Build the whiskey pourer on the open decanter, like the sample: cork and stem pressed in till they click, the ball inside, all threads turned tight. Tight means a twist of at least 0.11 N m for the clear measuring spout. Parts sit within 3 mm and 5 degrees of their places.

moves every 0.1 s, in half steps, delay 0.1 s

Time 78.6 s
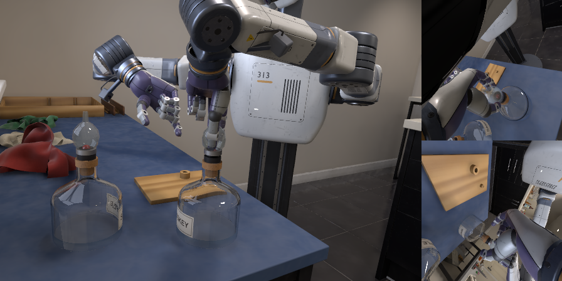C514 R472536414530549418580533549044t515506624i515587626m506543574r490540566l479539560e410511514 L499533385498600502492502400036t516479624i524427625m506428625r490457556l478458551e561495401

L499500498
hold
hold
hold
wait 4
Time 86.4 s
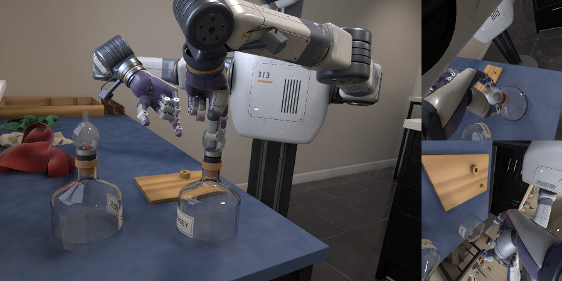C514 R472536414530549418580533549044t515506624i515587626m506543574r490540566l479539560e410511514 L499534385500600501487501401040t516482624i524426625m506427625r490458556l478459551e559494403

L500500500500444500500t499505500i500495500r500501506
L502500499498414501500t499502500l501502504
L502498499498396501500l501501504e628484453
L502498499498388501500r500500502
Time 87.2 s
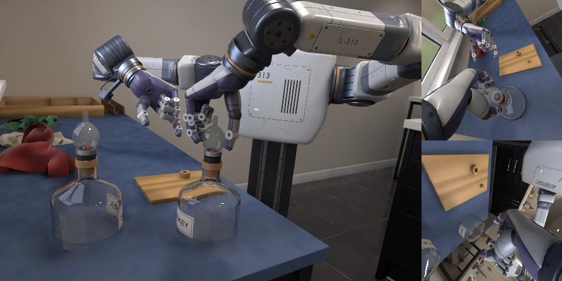C514 R472536414530549418580533549044t515506624i515587626m506543574r490540566l479539560e410511514 L499534385502600499584498445051t515487624i524420625m506420625r490459564l478461558e594486392

L501498502500396503500e523382553
L500500503498400501500
L498498501498402501500e447352607
L498498501498404501500
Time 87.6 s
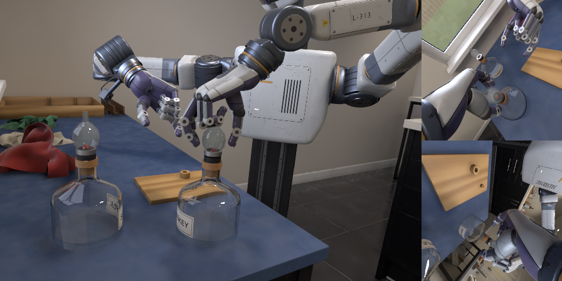C514 R472536414530549418580533549044t515506624i515587626m506543574r490540566l479539560e410511514 L499534385501600501597499525051t515487624i524420625m506420625r490459566l478461559e597457407

L502498499497404500500
L502500499497404500500e391428630
L500498497497398500500e409468591
L500500497499392498500e429502542
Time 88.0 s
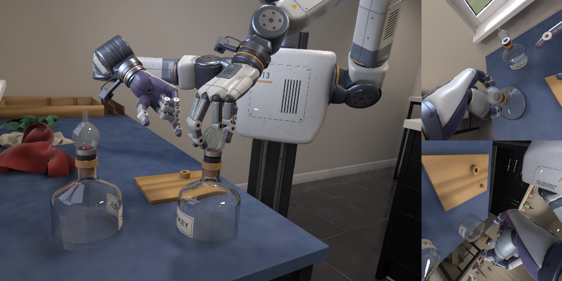C514 R472536414530549418580533549044t515506624i515587626m506543574r490540566l479539560e410511514 L499533385501600501567499574051t515487624i524420625m506420625r490459566l478461559e581441428

L499500498498398501500e444520506
L497502500497408500500e455532482
L498500501499438498500
L498500501500472497500
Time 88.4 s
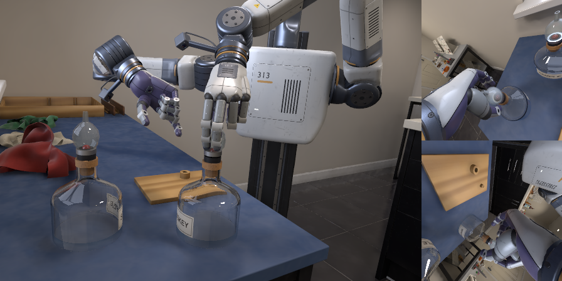C514 R472536414529549418580533549044t515506624i515587626m506543574r490540566l479539560e410511514 L499533385500600500504500600051t515487624i524420625m506420625r490459566l478461559e570444432

hold
hold
hold
Lt500495500i500505500m500504500
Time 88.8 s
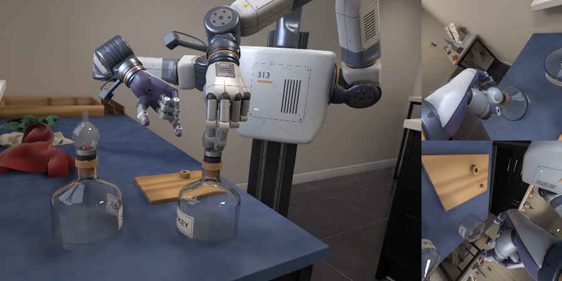C514 R472536414530549418580533549044t515506624i515587626m506543574r490540566l479539560e410511514 L499533385501600500491500600051t515487624i524420625m506420625r490459566l478461559e567445431

hold
Lt500495500i500505500m500504500
Lt500496500i500505500m500504500
Lt500496500m500504500
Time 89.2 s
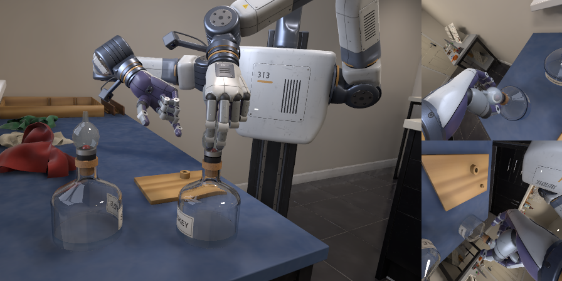C514 R472536414530549418580533549044t515506624i515587626m506543574r490540566l479539560e410511514 L499533385501600500492500600041t515482624i524425625m506425625r490459566l478461559e567445431

Lm500504500
Lt500496499i499502500m500501500
Lt501488498i499505499m500504499r500500497l501500498
Lt501481496i499509498m500507498
Lm500508498r500500497l501500497
L500502500500508500500t501480495i499511498m500510497r500500497e517504482
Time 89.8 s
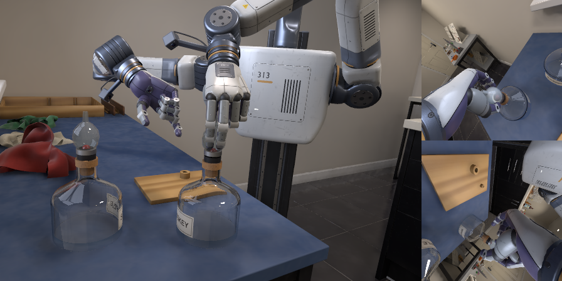C514 R472536414530549418580533549044t515506624i515587626m506543574r490540566l479539560e410511514 L499533385501600500492500600036t515478624i524428625m506428625r490459563l479461557e567445431

L500506500501536502500l500500498e553516441
L501510502501568502500r500500497l500500498e594536399
L501512502503596500500r500500497l500499498e625568370
L501512502503608500500e628588378
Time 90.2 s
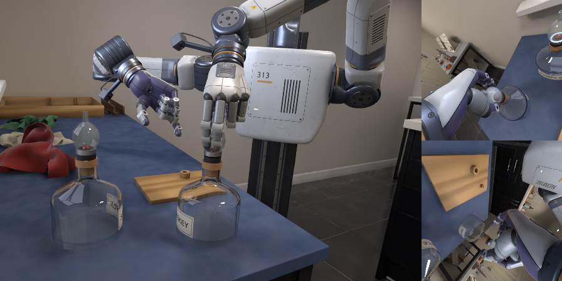C514 R472536414530549418580533549044t515506624i515587626m506543574r490540566l479539560e410511514 L499533385500600500514500599035t515478624i524428625m506428625r490460561l479461555e577448421

L502512499501606502500t502481496r500499497l500499498
L501512502500602500500
L500512500500596500500
L500512500503592500500r499499499l500499499e550612441
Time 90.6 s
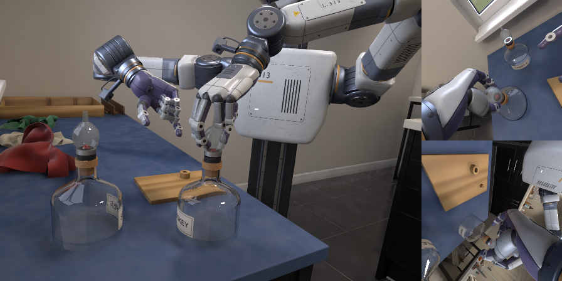C514 R472536414530549418580533549044t515506624i515587626m506543574r490540566l479539560e410511514 L499534385500600499576500565035t515478624i524428625m506428625r490459557l479459552e598463402

L502512499503592500500e533626444
L502512499503592500500
L500512500502594499500t503481496m499509498r500499499l500500499
L499512498502600499500
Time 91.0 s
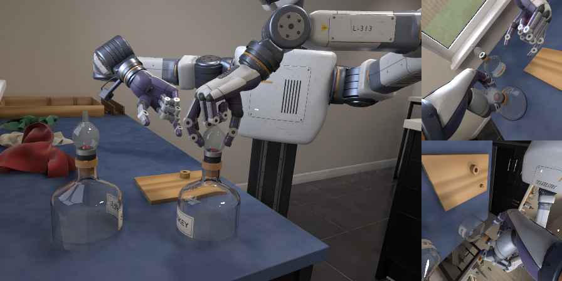C514 R472536414529549418580533549044t515506624i515587626m506543574r490540566l479539560e410511514 L499534385500600500600500508035t515478624i524429625m506428624r490458557l478458552e605484392

L499512498502606499500
L500512497502612499500e410550499
L499512498502616499500e393528512
L499512498502618499500t500482496i498509498m500507498e378512526
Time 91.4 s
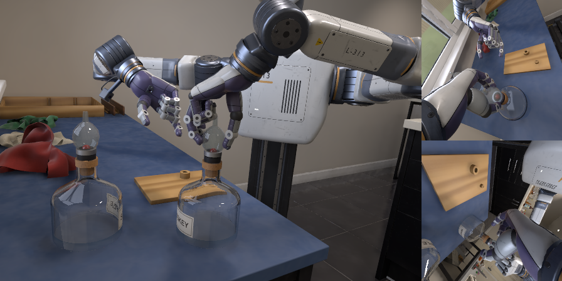C514 R472536414529549418580534549044t515506624i515587626m506543574r490540566l479539560e410511514 L500534385500600499581500441035t516479624i524429625m506429625r490457556l478458551e594498390

L499512498502616499500e365496539
L499510498502598499500t500483496i499509498e385486544
L497508500502564499500t500482496i499510498
L499506498500542500500t500481495i499511498m501508498
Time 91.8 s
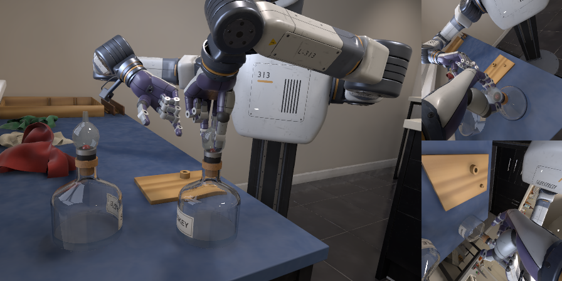C514 R472536414529549418580533549044t515506624i515587626m506543574r490540566l479539560e410511514 L499534385499600500517500402035t516479624i524428625m505429625r490457556l478458551e570498396

L499504498500534500500t499480495
L498504501499532498500e460472526
L498502501499526498500e467462526
Lt500481496i499510498
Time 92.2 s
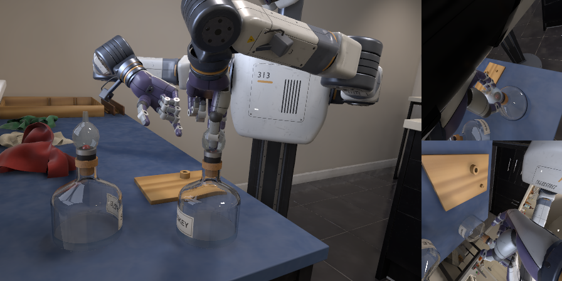C514 R472536414529549418580533549044t515506624i515587626m506543574r490540566l479539560e410511514 L500534385499600501492501400035t515478624i524429625m506428625r490457556l478458551e561496401

hold
Lt500482496
L497502500t500484496i498509498m500507498
Li498508498
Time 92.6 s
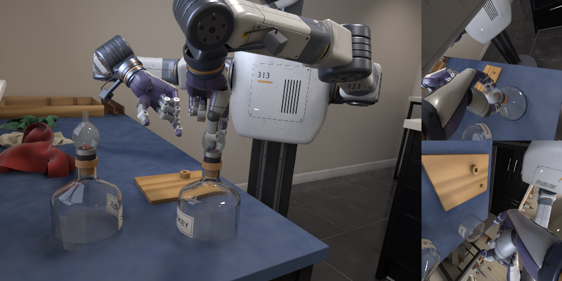C514 R472536414530549418580533549044t515506624i515587626m506543574r490540566l479539560e410511514 L500534385500600500486500401035t515479624i524429625m507428625r490457556l478458551e559492403

Lt500485497
Lt500488498i499506499m500505499
L497502500500502500500t500495500i500503500m500502500
Lt500501500i500499500m500499500
Lt500503500i500497500m500497500
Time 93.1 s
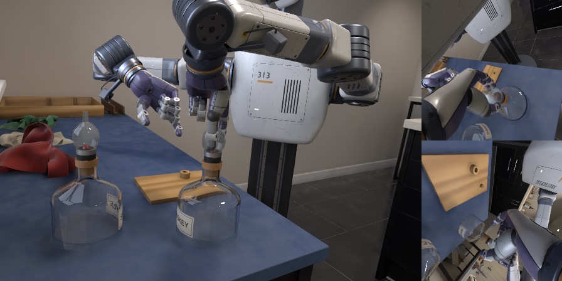C514 R472536414530549418580533549044t515506624i515587626m506543574r490540566l479539560e410511514 L499534385500600500485500401037t515479625i524428626m507428625r490457556l478458551e559492403

L500502500500496500500t500505500i500495500m500495500
L500502500500472500500t499507500i500493500m500493500r500502503l500501501
L500500500500444500500t500505500m500495500r500502506l501502505e568504460
L502498499500418500500t500502500i499497500m500498500r500501505l501501504
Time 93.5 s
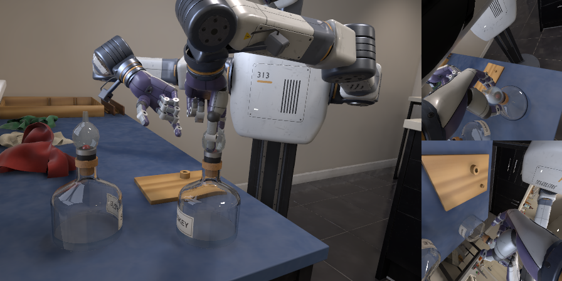C514 R472536414530549418580533549044t515506624i515587626m506543574r490540566l479539560e410511514 L499534385500600500497500400049t515485625i524421626m507421625r490459557l478459551e561492402

L502498499500402500500r500500503l500501503e622508451
L503498500500392500500r500500502l501502503
L501498502501390502500i500501500r500500502
L500498500500390503500r500500502l501501502e613462489
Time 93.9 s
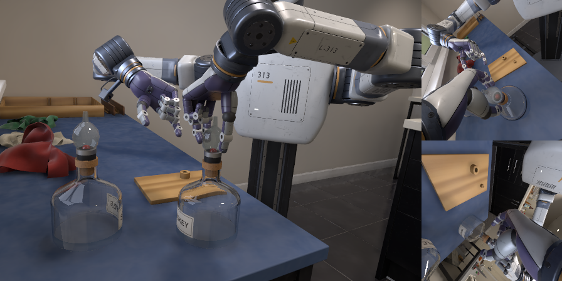C514 R472536414530549418580533549044t515506624i515587626m506543574r490540566l479539560e410511514 L499534385501600500560499420051t515486625i523420626m507420625r490459562l479462557e582493393

L500498500500390503500r500500502l500500501
L501498502498394501500r500500502l500499501e573420519
L501498502500396503500r500500502
L500498500500402503500l500499501e515382552
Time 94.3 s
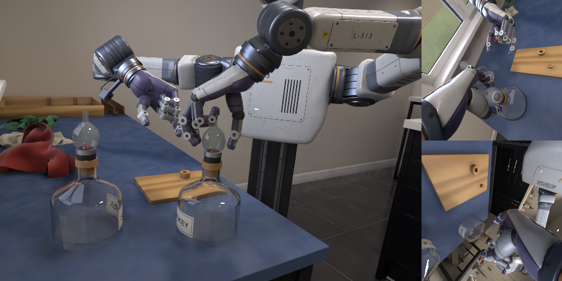C514 R472536414530549418580533549044t515506624i515587626m506543574r490540566l479539560e410511514 L499534385501600500598499482051t515486625i524420626m507420625r490459565l479462558e601483393

L500498500498406501500
L500498503500410500500l500500501e448364593
L500500503500410500500
L502500499500410500500
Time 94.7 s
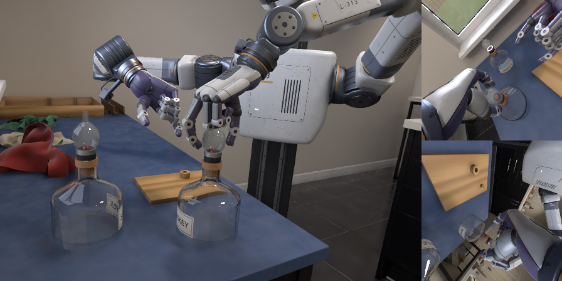C514 R472536414530549418580533549044t515506624i515587626m506543574r490540566l479539560e410511514 L499534385500600501589500545051t515486625i524420626m507420625r490459566l478461559e598458406

L500498497499404498500e410434595
L500498497499398498500e426478552
L499500498497404500500e445510510
L499502498498416501500e457526487
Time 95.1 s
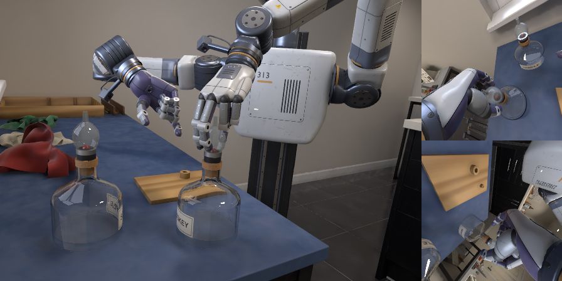C514 R472536414530549418580533549044t515506624i515587626m506543574r490540566l479539560e410511514 L499534385500600501542499591051t515486625i524420626m507420625r490459566l478461560e582444424

L499500498500446500500e471524485
L498500501500476500500
hold
hold
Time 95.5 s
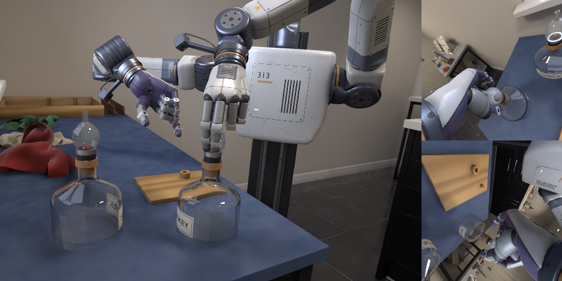C514 R472536414530549418580533549044t515506624i515587626m506543574r490540566l479539560e410511514 L499534385499600500511500599051t515486625i524420626m507420625r490459566l478461560e576448422

hold
Lt500490500i500510500m500509500
Lt500494500i500503500m500502500
Lt500498500i500502500m500502500
Li500505500m500505500
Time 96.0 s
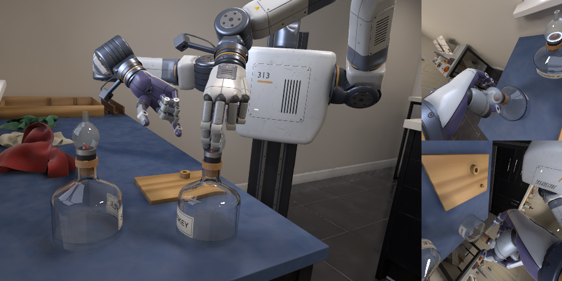C514 R472536414530549418580533549044t515506624i515587626m506543574r490540566l479539560e410511514 L499534385500600500511500599040t515481625i524426626m507425625r490459566l478461560e576448422

Li500506500m500505500
Lm500505500
Lt501489498i499505498m499504498l500500499
Lt502477495i499510497m499509497r500500497l501499498
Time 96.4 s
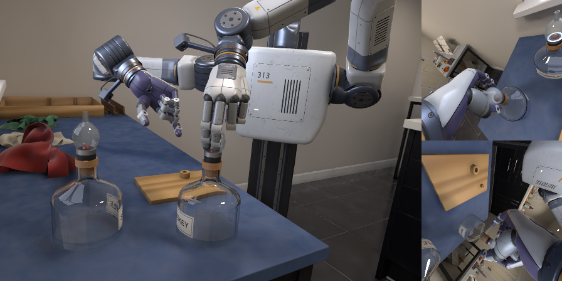C514 R472536414530549418580533549044t515506624i515587626m506543574r490540566l479539560e410511514 L499534385500600500511500599039t515483625i524429626m507428626r490459566l478461560e576448422

Lt503467491i498515496m499514495l501499497
Lt502469491i498516496r500500497
L500502500502512499500i498517496m500515495r500500497l500500498e517510479
L500506500502542499500t502470490i498518495r500500497l500500498e555534437
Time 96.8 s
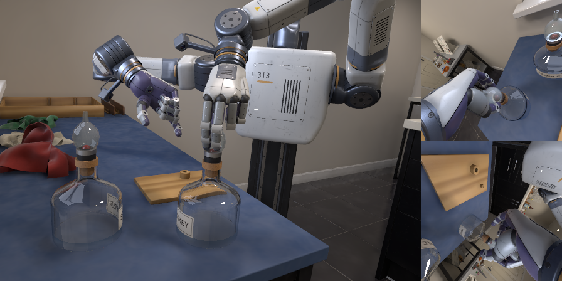C514 R472536414530549418580533549044t515506624i515587626m506543574r490540566l479539560e410511514 L499534385500600500512500599035t515479624i524429625m506428625r490459563l479460557e576448422

L501508502500572500500r500500497l500500498e594566402
L503510500501594502500e604576406
L503512500501594502500r500499497l500499498e588568431
L503510500500570500500e559546459
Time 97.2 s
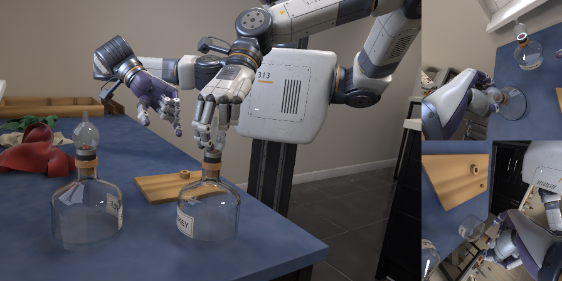C514 R472536414530549418580533549044t515506624i515587626m506543574r490540566l479539560e410511514 L499534385500600500558500581035t515479624i524429625m506429625r490459559l479460554e591458407

L501510502500546500500e534532476
L500510500502534499500r500499498l500499498
L502510499502530499500
L502510499502530499500
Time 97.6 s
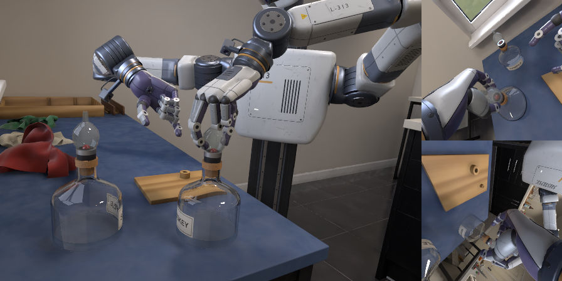C514 R472536414530549418580533549044t515506624i515587626m506543574r490540566l479539560e410511514 L499534385500600500581500558035t515479624i524429625m506429625r490458557l478459552e600465402

L502510499502530499500
L502510499502532499500
L500510500502548499500e520574464
L500510500502572499500e519624450
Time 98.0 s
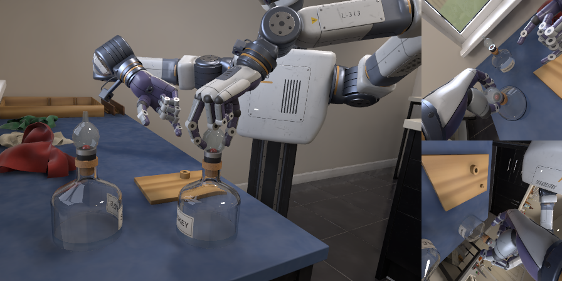C514 R472536414530549418580533549044t515506624i515587626m506543574r490540566l479539560e410511514 L499534385500600500592500539035t515479624i524429625m506429625r490458556l478458551e603471398

L502510499502588499500e504632456
L502512499503594500500e481608472
L502512499502594499500e461576485
L500512497502580499500
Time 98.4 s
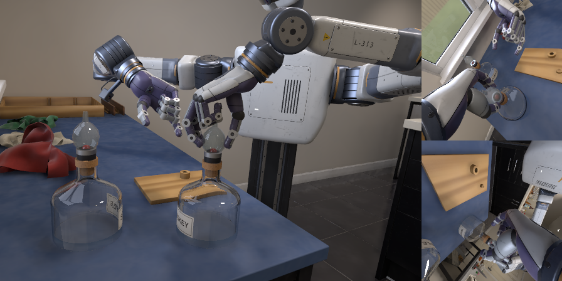C514 R472536414529549418580533549044t515506624i515587626m506543574r490540566l479539560e410511514 L499534385500600500598500481035t515479624i524430625m506429625r490458556l478458551e604493390

L500514497502568499500
L500514497502560499500
L502514499502558499500
L499514498502556499500
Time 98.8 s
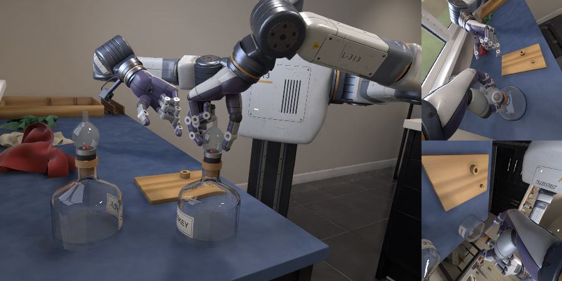C514 R472536414529549418580533549044t515506624i515587626m506543574r490540566l479539560e410511514 L499534385500600500579500439035t516479624i524429625m506429625r490458556l478458551e594501389

L499514498502554499500e442506510
L500512500499542498500
L499502498500494500500
hold
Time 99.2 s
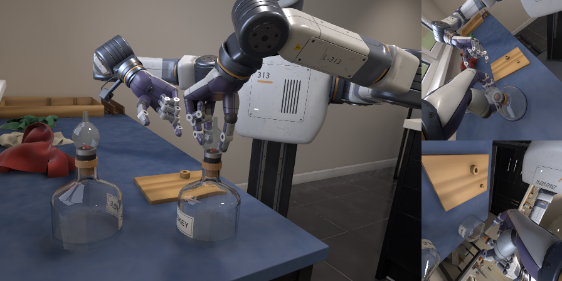C514 R472536414529549418580533549044t515506624i515587626m506543574r490540566l479539560e410511514 L499534385500600500558500418035t518480624i523430625m506430624r490458556l478458551e584502391

L500502497
hold
hold
L500500497
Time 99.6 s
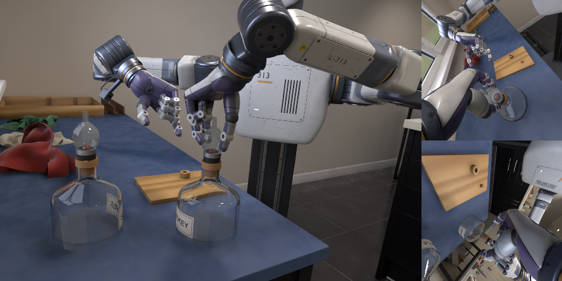C514 R472536414530549418580533549044t515506624i515587626m506543574r490540566l479539560e410511514 L499534385500600501565501424035t515479624i524430625m506429625r490458556l478458551e587502390

L500496497
Lt501470491i498516496r499499500
L499496498
L500496500
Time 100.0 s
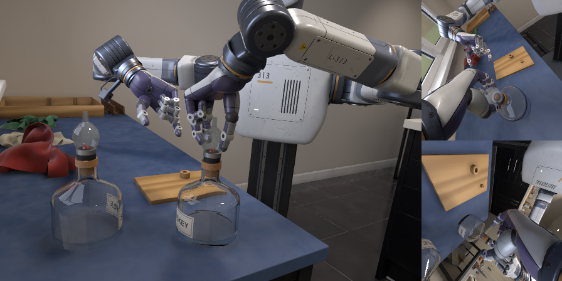C514 R472536414530549418580533549044t515506624i515587626m506543574r490540566l479539560e410511514 L499534385500600501565501424035t515479624i524429625m506429625r490457556l478458551e587502390

Lt500472492m500513496
Lt500473493i498515496
Lt500474493m500512496
Li498514496
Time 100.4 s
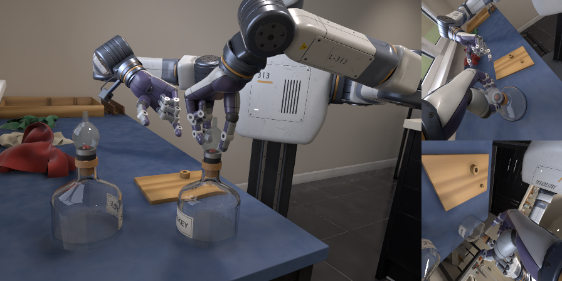C514 R472536414530549418580533549044t515506624i515587626m506543574r490540566l479539560e410511514 L499534385500600501565501424035t515480624i524430625m507429625r490457556l478458551e587502390

Lt501475494i498513497
Lm499511496
Lt500487498i499507499m500506499
L500500500t500500499i500500499m501500500
L500502500t500502500i500498500m500498500
Lt500504500i500496500m500496500
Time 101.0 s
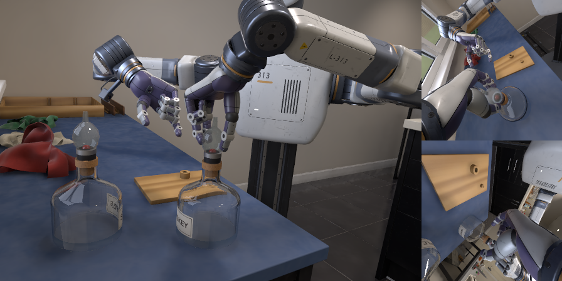C514 R472536414530549418580533549044t515506624i515587626m506543574r490540566l479539560e410511514 L499534385499600501565501424038t515481624i524429625m507428626r490457556l478458551e587502390

L500500500t500509500i500489500m500490500r500501502l500501501
L500494500t500518500i500480500m500481500r500500504l501502503
L500482500500498500500t500514500i499484500r500501504l501502505
L500468500500496500500t500508500r501503504l500501503
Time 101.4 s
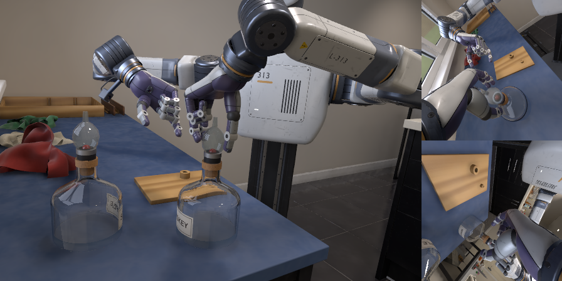C514 R472536414530549418580533549044t515506624i515587626m506543574r490540566l479539560e410511514 L499533385500600501565501424067t515495625i525413626m507413626r490458559l478460553e587502390

L500454500500490500500t500501500m499498500r500502504l500500502
L500440500500484500500m499500500r500501505l500500502
L500432500500478500500
L500430500500476500500l501500502
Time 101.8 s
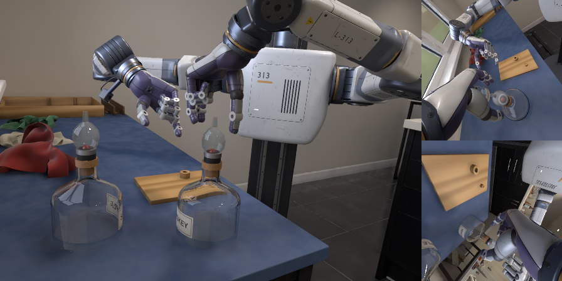C514 R472536414530549418580533549044t515506624i515587626m506543574r490540566l479539560e410511514 L499523385499600501571501430075t515498625i523408626m506408626r490460565l478461557e587497391

L498438501500476500500e509460505
L500450500500480500500l500500502e509464505
L500464500500486500500l500500502e506474505
L500478500500492500500
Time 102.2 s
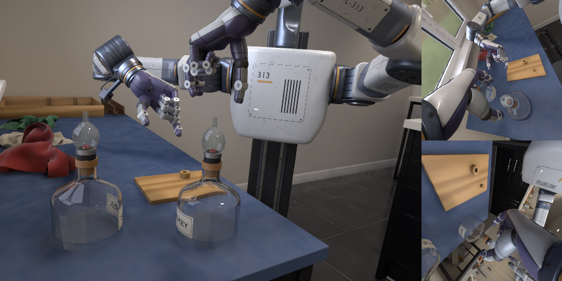C514 R472536414530549418580533549044t515506624i515587626m506543574r490540566l479539560e410511514 L499511385499600501581501442075t515498625i523408626m506408626r490460566l478461559e589490392

L500490500
hold
hold
hold
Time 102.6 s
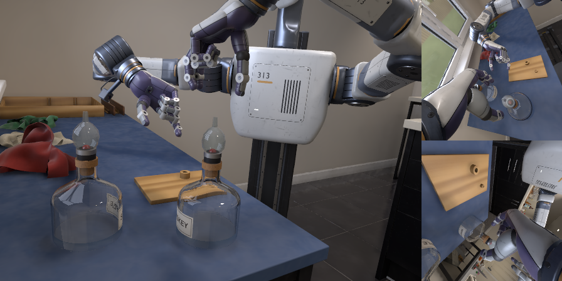C514 R472536414530549418580533549044t515506624i515587626m506543574r490540566l479539560e410511514 L499509385499600501582501443075t515498625i523408626m506408626r490460566l478461560e590488393

hold
hold
hold
hold
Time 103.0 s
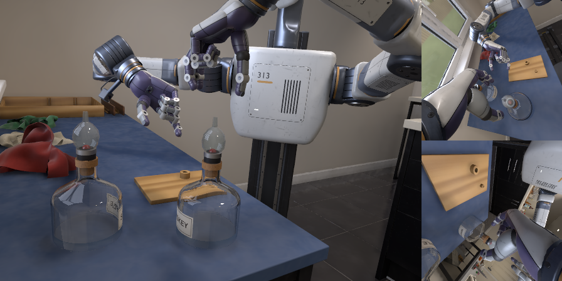C514 R472536414530549418580533549044t515506624i515587626m506543574r490540566l479539560e410511514 L499509385499600501582501443075t515498625i523408626m506408626r490460566l478461560e590488392

hold
hold
hold
hold
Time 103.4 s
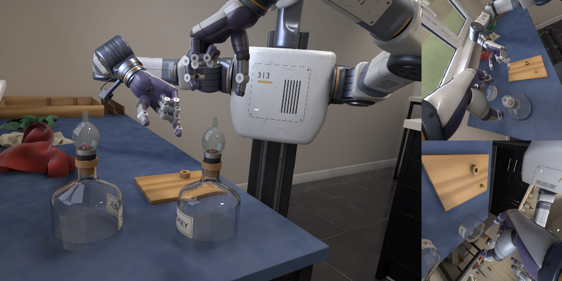C514 R472536414530549418580533549044t515506624i515587626m506543574r490540566l479539560e410511514 L499509385499600501582501443075t515498625i523408626m506408626r490460566l478461560e590488392

done
